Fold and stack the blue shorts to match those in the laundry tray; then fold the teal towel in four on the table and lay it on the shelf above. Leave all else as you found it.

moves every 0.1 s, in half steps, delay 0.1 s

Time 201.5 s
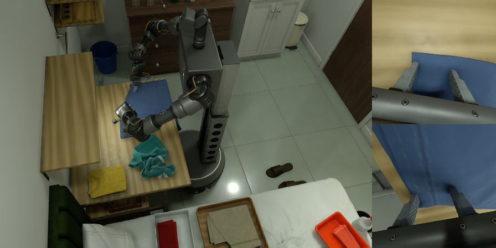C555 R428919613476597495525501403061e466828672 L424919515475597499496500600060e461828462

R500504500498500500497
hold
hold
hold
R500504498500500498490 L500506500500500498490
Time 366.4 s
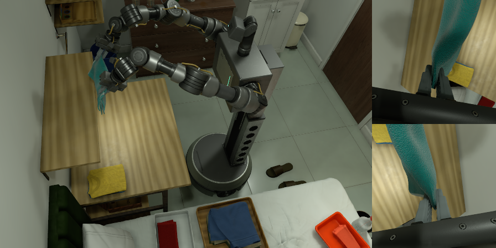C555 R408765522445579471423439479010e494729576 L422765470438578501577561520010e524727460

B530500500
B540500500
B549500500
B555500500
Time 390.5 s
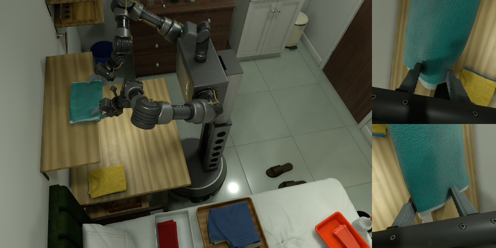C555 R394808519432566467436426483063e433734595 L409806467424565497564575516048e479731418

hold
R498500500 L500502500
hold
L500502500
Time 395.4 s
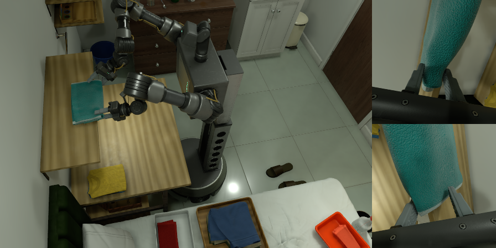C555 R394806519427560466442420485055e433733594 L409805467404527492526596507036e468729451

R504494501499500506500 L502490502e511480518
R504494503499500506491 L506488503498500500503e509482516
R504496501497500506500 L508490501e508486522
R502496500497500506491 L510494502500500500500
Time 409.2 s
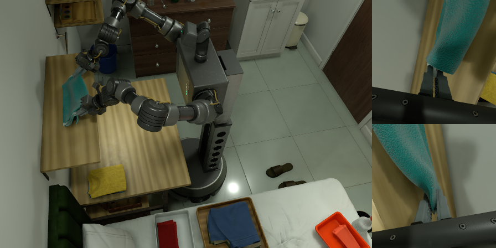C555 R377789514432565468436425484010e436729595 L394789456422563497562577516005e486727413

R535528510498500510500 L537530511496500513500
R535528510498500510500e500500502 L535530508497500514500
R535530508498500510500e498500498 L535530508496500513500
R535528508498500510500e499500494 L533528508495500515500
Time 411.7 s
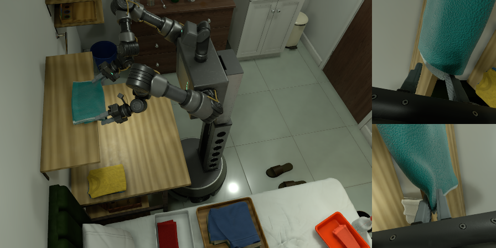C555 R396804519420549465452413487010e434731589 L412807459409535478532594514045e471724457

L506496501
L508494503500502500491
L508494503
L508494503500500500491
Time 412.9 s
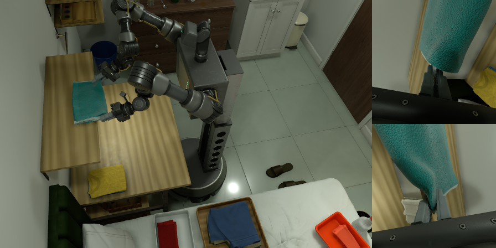C555 R396804519420549465452413487010e434731589 L415805460409536479534593515004e473721458

hold
hold
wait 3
R500496500500500498500 L500492500501500496500
R500490500 L498484500501500492500
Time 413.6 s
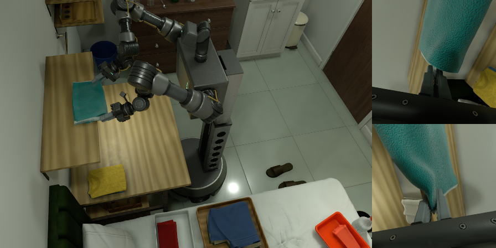C555 R396804519420549465452413487010e434731589 L415805460409537479534593515004e473721458

R498482500501500496500 L496472499504500489500
R496474497501500496500 L496464497507500485500
R492464497501500494500 L492458497509500483500
R491456496502500490500 L488454498509502483500
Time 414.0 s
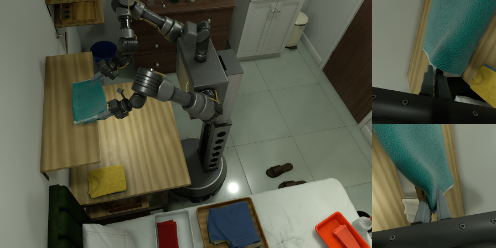C555 R395800519422552465449415487010e435729592 L414800460413545479542589518004e479716445

R484454497502500488500 L486454497507502485500
R482452497504498489500 L482454497507500485500
R478454496504500491500 L480456496507500485500e537486466
R477456494502500488500 L476454496506500487500e533488474
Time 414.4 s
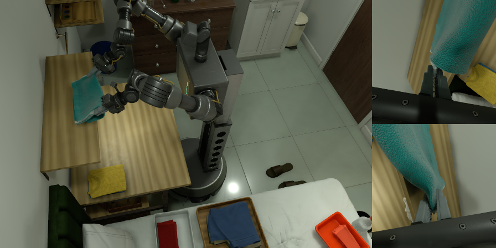C555 R391789518427560466442420485010e439725598 L410789459420557482553582523004e490712429

R473458491502500488500 L475456493506502487500e524492478
R471458491502500488500 L471458491506500487500
R467462490504500491500 L469462490506500489500
R465466492504500491500 L465466490504500491500
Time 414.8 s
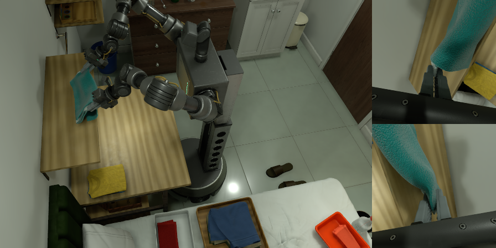C555 R386782516432565467436425484010e440723598 L406781458424563485559577526004e493711426

R463466491502500490500 L461466489504500491500
R461468489501500492500 L461468489503500492500
R459470489501500494500 L459470489503500492500
R457474488501500494500 L457474488503500494500
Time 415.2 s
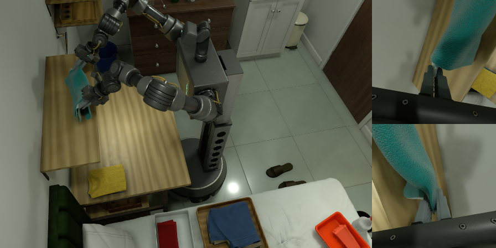C555 R378775514436569468432429482010e440722595 L398775456428568487564572527004e492711426

R455478488501500494500 L455478488503500494500
R452484487503500494500 L453484487503500494500e480508523
R450490485 L450488487503500494500
R450492487501500496500 L450490485
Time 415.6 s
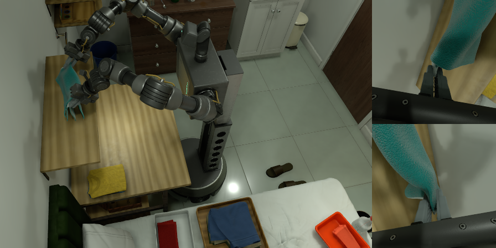C555 R367771511438572469429432481010e439723587 L387770453432572488567568529004e488714430

R450492487501502496500 L450492485501500496500
R450492487501500496500 L450492485501500496500
R450496485501500496500 L450494487503500496500
R452496487501500496500 L452496487
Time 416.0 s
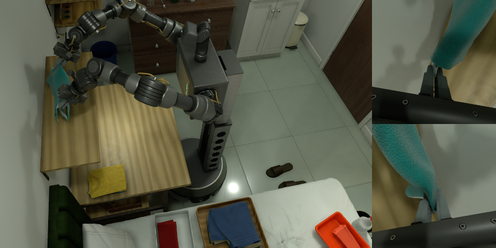C555 R357770509440574469428434481010e438726577 L376769450434574489569566530004e481718436

R461498489 L461496489500498498500
R475498493500500498500 L473498491e476520518
R488498498 Le485516505
L498498500
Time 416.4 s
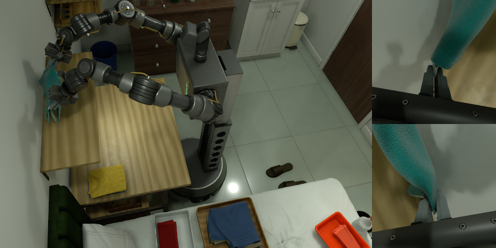C555 R350769507441575469427435481010e438729570 L370769449435575489569565530004e476721440

hold
hold
hold
hold
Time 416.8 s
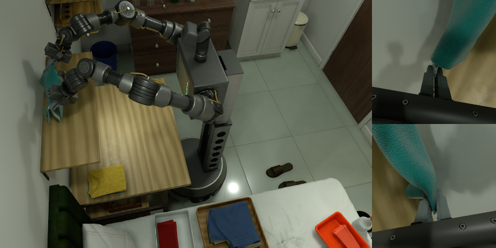C555 R350769507441575469427435481010e438729569 L370769449434575489569566530004e476722439

R500500500502500498500
hold
hold
hold
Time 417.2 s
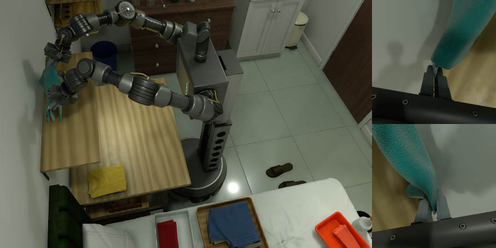C555 R350769507441575470427435480010e438729568 L370769449434575489569566530004e476722439

hold
hold
hold
hold
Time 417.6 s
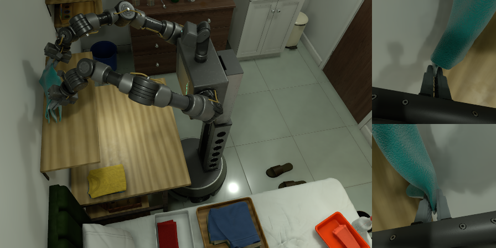C555 R350769507441575470427435480010e438729568 L370769449434575489569566530004e476722439

hold
hold
hold
hold
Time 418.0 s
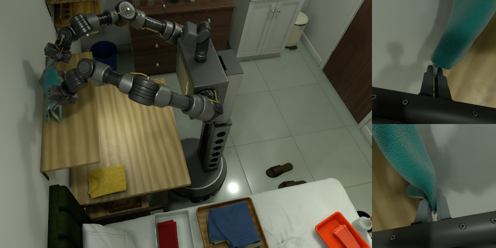C555 R350769507441575470427435480010e438729568 L370769449434575489569566530004e476722439

hold
hold
hold
hold
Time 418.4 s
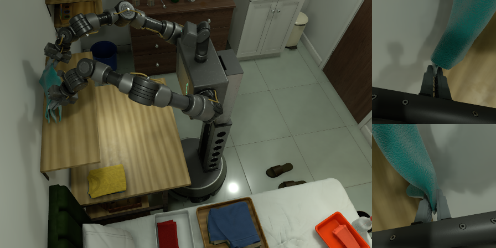C555 R350769507441575470427435480010e438729568 L370769449434575489569566530004e476722439

hold
hold
hold
hold
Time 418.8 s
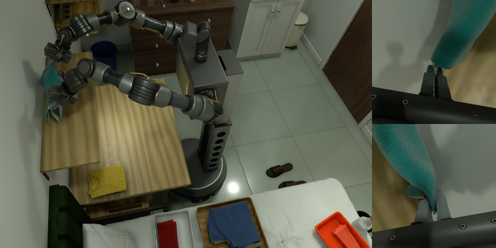C555 R350769507441575470427435480010e438729568 L370769449434575489569566530004e476722439

hold
hold
hold
hold
hold
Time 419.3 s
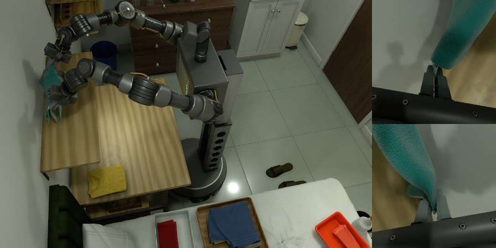C555 R350769507441575470427435480010e438729568 L370769449434575489569566530004e476722439

hold
hold
hold
R494502499500500498500 L492502499
R488504498 L485506495502500498500
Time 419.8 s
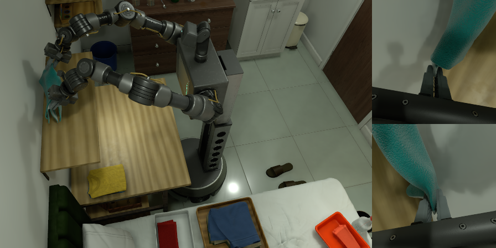C555 R350769507441575470427435480010e438729568 L370769449434575489569566530004e476722439

R481512494 L479516492
R481518494 L479522492
R496524499500502500500 L494526499500502502500
R513524506499502504500 L513524504499502504500
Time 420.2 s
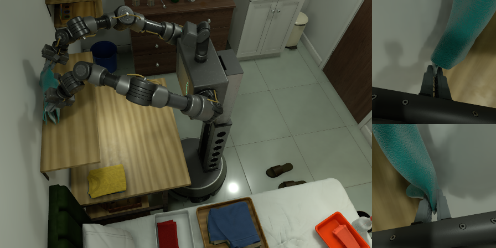C555 R347773506441575470426435481010e437732564 L366773447435575490570565530004e473726440

R528520511 L529518509499500506500
R537516511499500504500 L535516510
R537514509499500504500 L535514510497500504500
R533514508499500504500 L533514508497500504500
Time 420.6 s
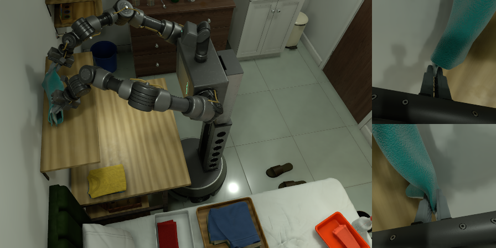C555 R353777508438573470429432481010e435731576 L372777449432572489567568529004e476725433

R531514508497500504500 L533514508e520486477
R533514510497500504500 L533514510500500502500e520486481
R535514510 L533514510499500504500
R535514510499500504500 L535516510497500504500
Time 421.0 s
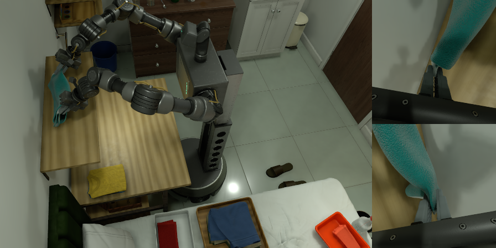C555 R359780509436571469431430482010e435730584 L379780451430570488565570529004e480722428

R531516510 L533518508497500504500
R529520507499500504500 L529520507499500504500
R527522507499500504500e502498523 L527522507499500504500
R529524507499498504500e502498521 L529522507
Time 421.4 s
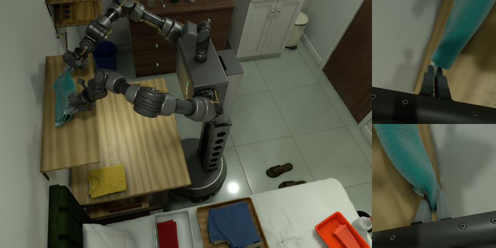C555 R365783511434569469433428483010e435730588 L384783452428568487563572528004e482722425

R529522509499500504500 L529522509498500502500
R527522509499500504500 L527522507497500504500
R519520506499500504500 L519520506
R511516504 L512516502
